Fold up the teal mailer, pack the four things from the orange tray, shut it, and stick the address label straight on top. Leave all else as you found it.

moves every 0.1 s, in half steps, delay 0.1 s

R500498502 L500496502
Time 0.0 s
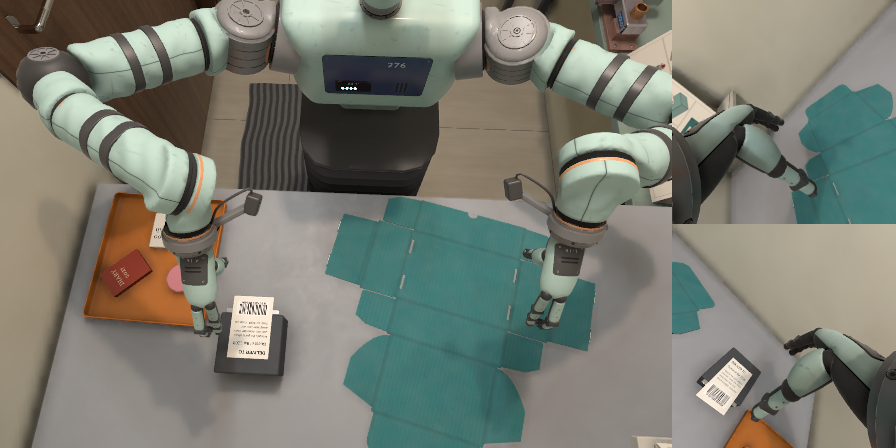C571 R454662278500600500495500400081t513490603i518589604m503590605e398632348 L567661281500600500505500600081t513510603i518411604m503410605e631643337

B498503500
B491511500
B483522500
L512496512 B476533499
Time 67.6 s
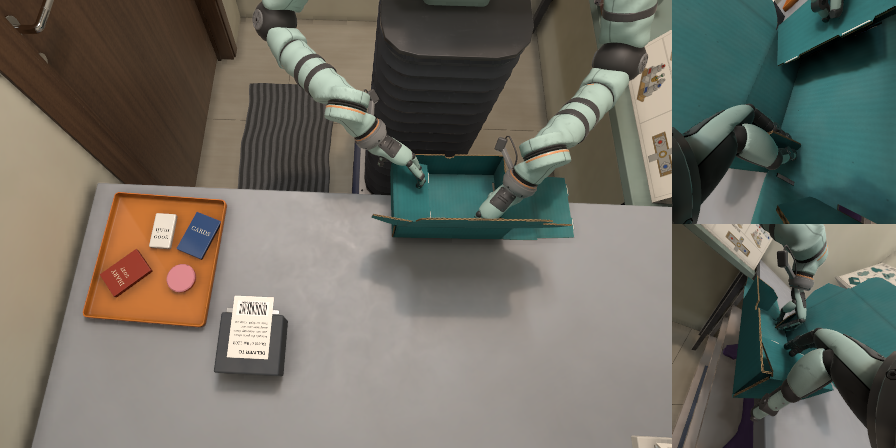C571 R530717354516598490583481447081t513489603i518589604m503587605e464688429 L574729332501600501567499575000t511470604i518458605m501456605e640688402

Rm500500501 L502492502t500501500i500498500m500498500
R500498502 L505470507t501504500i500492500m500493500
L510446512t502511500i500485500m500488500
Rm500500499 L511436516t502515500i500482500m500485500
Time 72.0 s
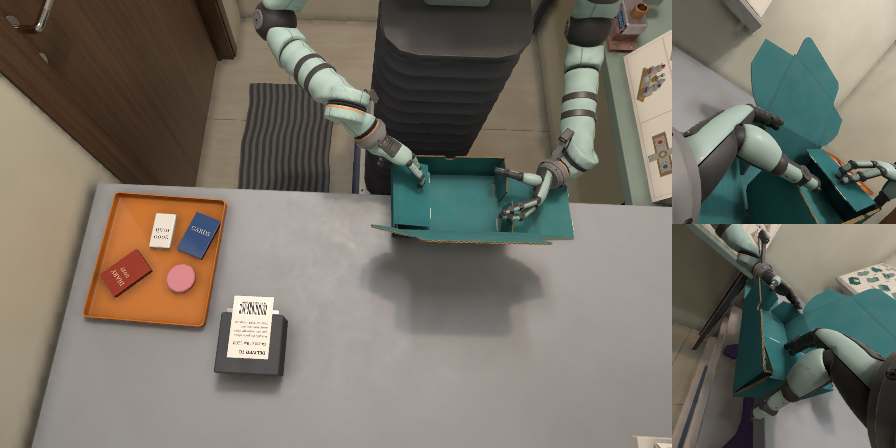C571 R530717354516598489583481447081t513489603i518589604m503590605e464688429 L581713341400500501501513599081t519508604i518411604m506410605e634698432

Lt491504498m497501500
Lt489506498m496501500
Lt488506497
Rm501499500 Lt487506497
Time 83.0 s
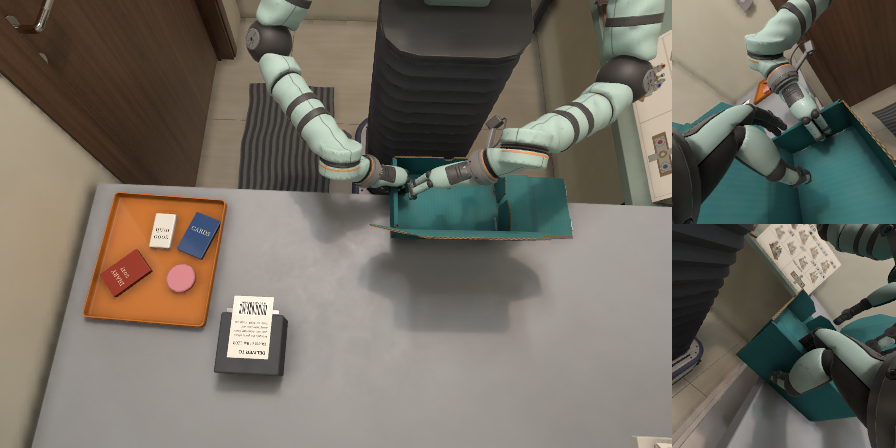C571 R527726348510599500599490498003t513531602i517546605m504547604e463680408 L541704338495600506598504517063t513499604i518422605m504423605e626672377

L469502493492528464500
L478502496494518475500
L490500498496510487500
hold
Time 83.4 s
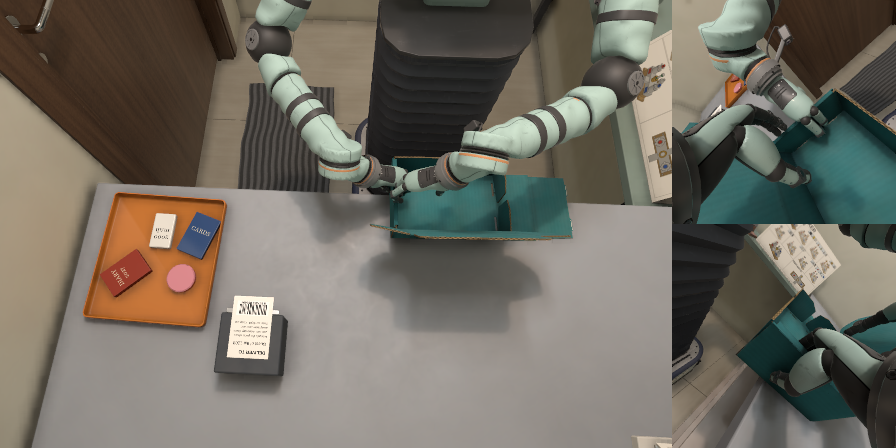C571 R527726348511599500599489498003t513531602i517546605m504547604e463680408 L537705336516599501599484502063t513499604i518422605m504423605e616664371

hold
L500496502
hold
L500506502
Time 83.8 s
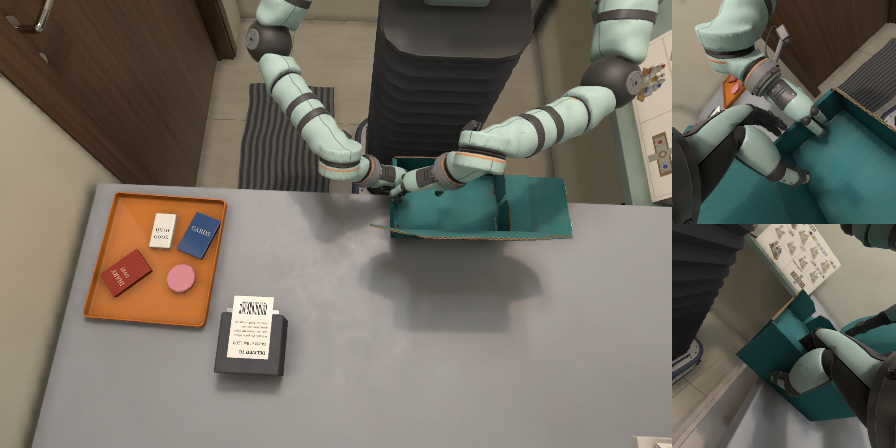C571 R527726348510599500599490498003t513531602i517546605m504547604e463680408 L537705336516599500599484502063t513499604i518422605m504423605e615664371

L499518504500502500500
L501522504
L504516503
L504510501
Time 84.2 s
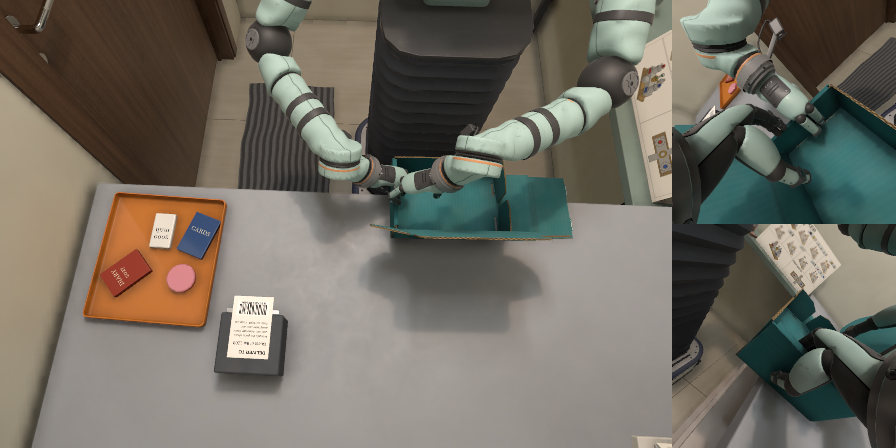C571 R527726348510599500599490498003t513531602i517546605m504547604e463680408 L537709337516599500599484501063t513499604i518422605m504423605e615666372

L504512501
L506516501
L506518501
L506520499
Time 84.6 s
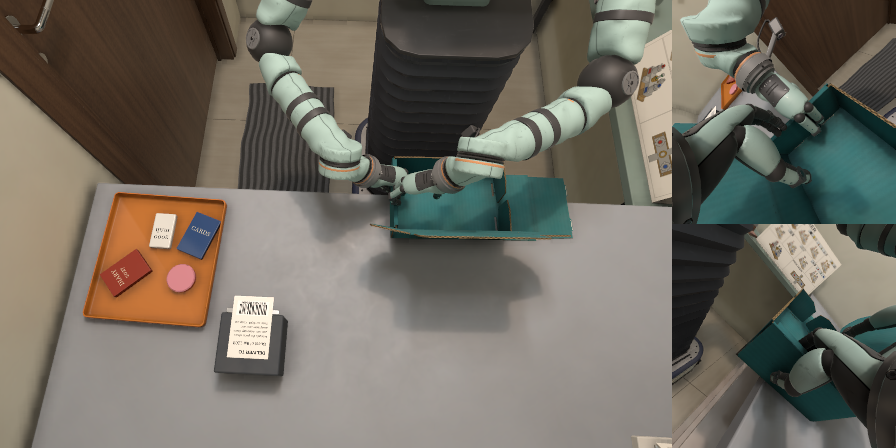C571 R527726348510599500599490498003t513531602i517546605m503547604e463680408 L537710337513599500599487501063t513499604i517422605m504423605e615667373

L506524499
L508526501
hold
hold
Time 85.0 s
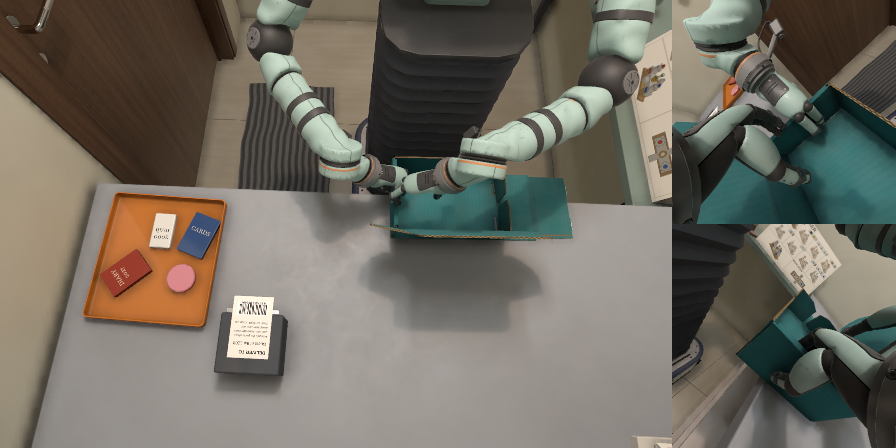C571 R527726348510599500599490498003t513531602i517546605m503547604e463680408 L537710337511599500599489501064t513499604i517422605m504423605e616667373

Li501501501
hold
hold
Rt503522490i499479489m500492496
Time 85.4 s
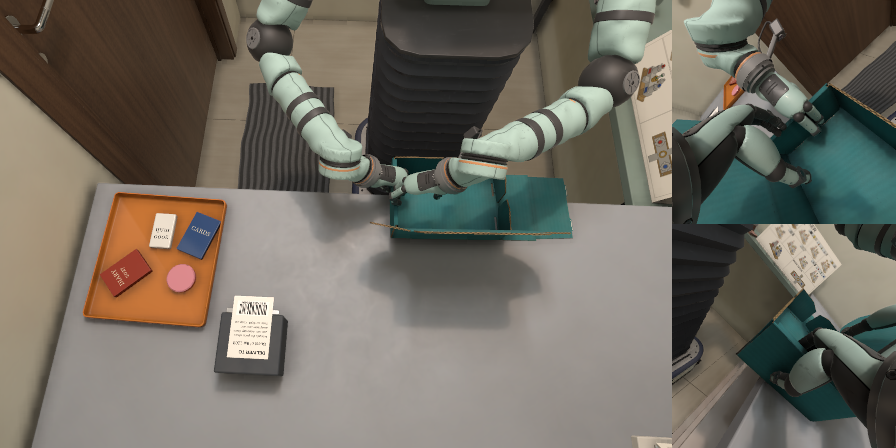C571 R527726348510599500599490498003t513531602i517546605m503547604e463680408 L537710337511599501599489501064t513499604i517422605m504423605e616667373

Rt502515494i499484492m500494497
Rt501508497i500488495m500496498
Rt501505499i499491497m501498499 Li501502502
R500502502t501503499i498494497m501499499
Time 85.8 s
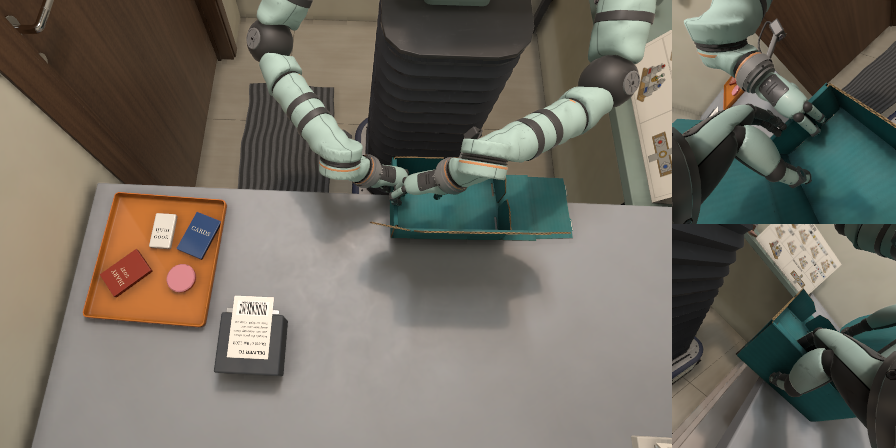C571 R527726348510599500599490498005t513529603i519546605m503547604e463680408 L537710337511599501599489501064t513499604i518421605m504423605e616668373

Rt500502500i498495498
Rt500501500i499496498m500500499 Li501503501
Rt501501500m500500501 Li501503500
Ri500497499m500500501
